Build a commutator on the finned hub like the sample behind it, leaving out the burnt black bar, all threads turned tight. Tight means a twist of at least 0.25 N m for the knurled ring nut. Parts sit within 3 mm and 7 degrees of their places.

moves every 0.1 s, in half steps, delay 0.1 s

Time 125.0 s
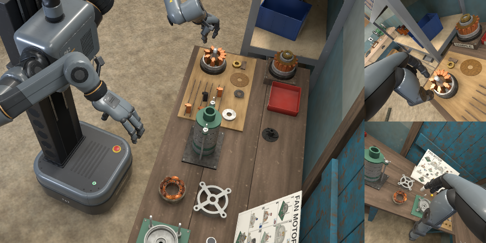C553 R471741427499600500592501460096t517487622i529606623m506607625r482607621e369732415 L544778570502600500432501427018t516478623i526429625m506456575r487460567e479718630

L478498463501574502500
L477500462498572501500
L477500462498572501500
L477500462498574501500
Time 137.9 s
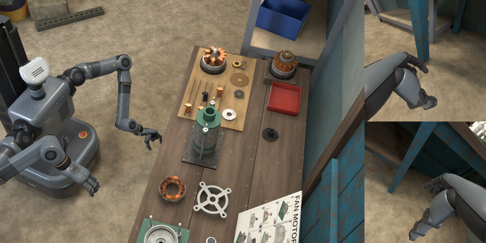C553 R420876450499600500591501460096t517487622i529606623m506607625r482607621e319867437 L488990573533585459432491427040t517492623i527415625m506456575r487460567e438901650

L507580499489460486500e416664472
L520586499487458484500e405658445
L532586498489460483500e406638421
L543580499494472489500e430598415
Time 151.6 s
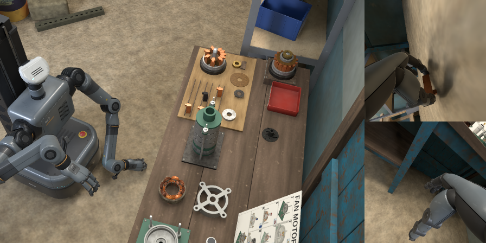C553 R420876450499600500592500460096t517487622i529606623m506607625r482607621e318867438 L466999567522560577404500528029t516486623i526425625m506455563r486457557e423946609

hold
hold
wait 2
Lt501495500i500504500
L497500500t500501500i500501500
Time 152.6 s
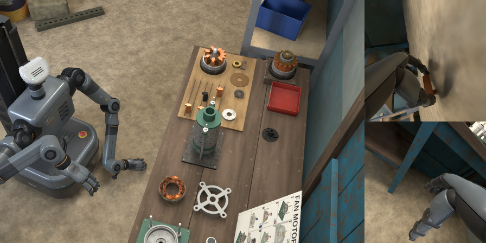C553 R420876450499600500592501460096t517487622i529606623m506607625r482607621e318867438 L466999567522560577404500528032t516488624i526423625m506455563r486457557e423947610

Lt500507500i501490500m500501504r500501504
Lt501504500i501489499m500500506r500501505
Li501489499m500499507r500501505
Lm500500506r500501505
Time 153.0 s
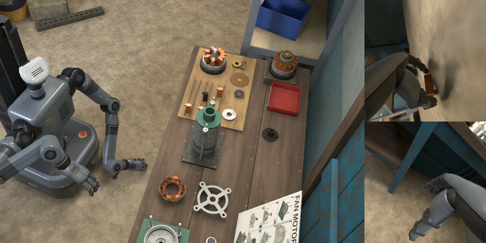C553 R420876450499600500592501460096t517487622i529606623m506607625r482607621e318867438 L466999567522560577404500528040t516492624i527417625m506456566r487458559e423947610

Lm500500505r500501505
Lm500501504r500501504
L499492496i500499500m500501503
L496476488i500500501
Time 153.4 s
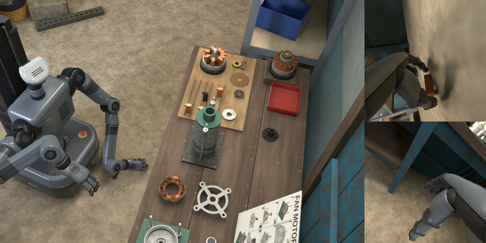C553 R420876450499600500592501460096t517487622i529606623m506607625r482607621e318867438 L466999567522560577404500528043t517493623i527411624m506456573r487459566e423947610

L496464483i500503500m500500501r500500501
L496464483i500504500
L496474488
L498488494
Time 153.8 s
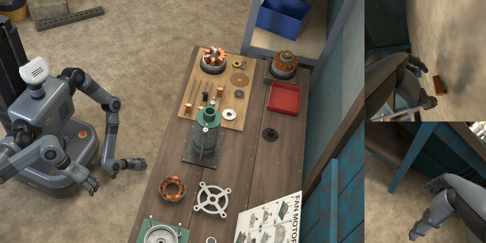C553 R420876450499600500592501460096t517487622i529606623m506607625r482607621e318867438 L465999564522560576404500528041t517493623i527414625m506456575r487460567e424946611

hold
hold
hold
Le513488494
Le536472484
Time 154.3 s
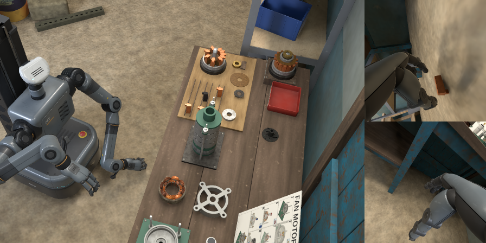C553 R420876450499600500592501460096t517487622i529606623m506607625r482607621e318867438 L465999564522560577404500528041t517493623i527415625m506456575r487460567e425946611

Le547460475
Le549454468
Le545452464
L501500502e541452459
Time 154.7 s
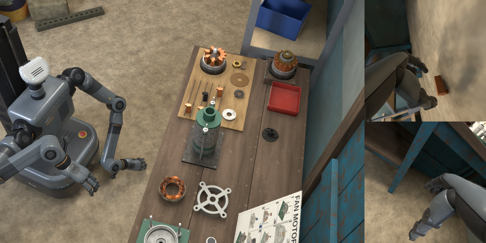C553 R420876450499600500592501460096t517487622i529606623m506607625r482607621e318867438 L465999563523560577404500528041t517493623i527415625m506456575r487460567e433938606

Le536450453
Le530450448
Le525450444
L497494503498504501500t500498500i500505500e524450453
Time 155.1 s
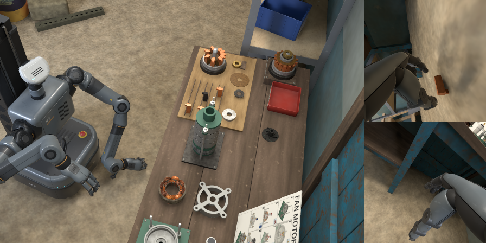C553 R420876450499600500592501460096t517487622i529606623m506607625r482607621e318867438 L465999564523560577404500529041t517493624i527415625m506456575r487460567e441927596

L485480510493520501500t500492500i499511500e528446490
L474466518487538503500t500490500i499513500
L472466520485542504500t500490500i499512500e530454547
L483482511491524502500t500492500i500504500e515480534
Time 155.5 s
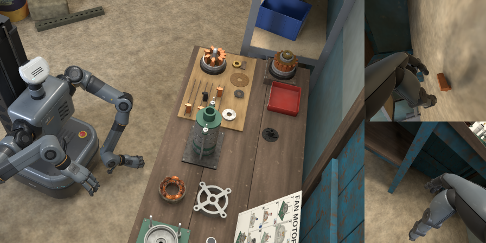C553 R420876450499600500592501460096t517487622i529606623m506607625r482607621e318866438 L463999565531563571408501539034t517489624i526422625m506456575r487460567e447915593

Lt500493500i500504500
Lt500503500i500501500
Lt500499499i499507499m500500498r500500499
Lt500498500i500502500m500500501r500501500
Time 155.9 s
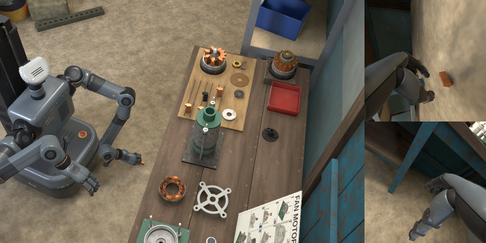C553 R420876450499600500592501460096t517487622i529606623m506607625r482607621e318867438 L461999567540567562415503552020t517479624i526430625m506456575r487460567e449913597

Lt500495500m500500501r500501500
Lm500500501r500500501
Li500502500r500499500 B498500500
Lt500498500i500499500 B489500500
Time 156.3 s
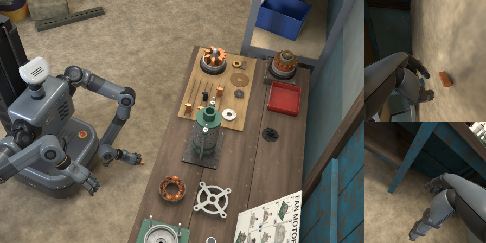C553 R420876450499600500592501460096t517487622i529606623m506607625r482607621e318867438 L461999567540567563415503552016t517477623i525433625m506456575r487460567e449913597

L500498500500502500500t500496499i500503499m500500499r500500499 B473500499
Lt500499500i500498500r500501500 B458500495
B450501490
Li500498501 B448502490
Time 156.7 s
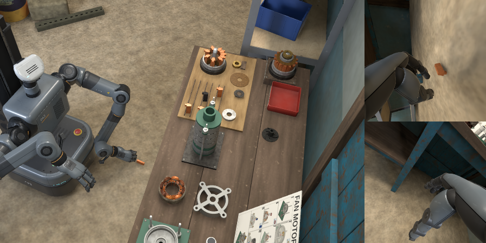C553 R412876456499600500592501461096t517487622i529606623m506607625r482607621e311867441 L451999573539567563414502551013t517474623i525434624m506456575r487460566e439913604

Lm500500501 B453502491
Lr500499500 B463502494
B478502496
hold
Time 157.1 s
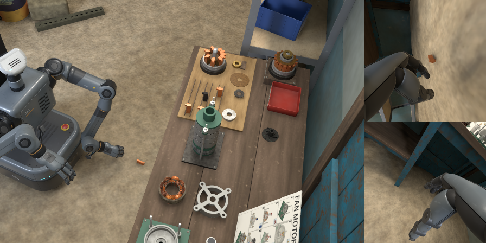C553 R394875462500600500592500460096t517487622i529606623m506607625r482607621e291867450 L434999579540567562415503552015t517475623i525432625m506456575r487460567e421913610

hold
hold
hold
hold
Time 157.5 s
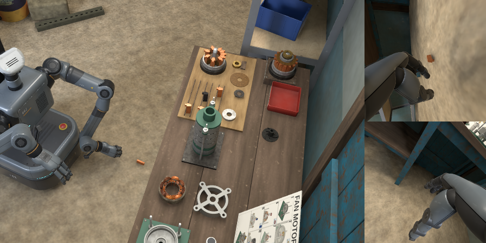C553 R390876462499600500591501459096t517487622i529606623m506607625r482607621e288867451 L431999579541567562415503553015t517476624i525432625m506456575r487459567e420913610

hold
hold
hold
hold
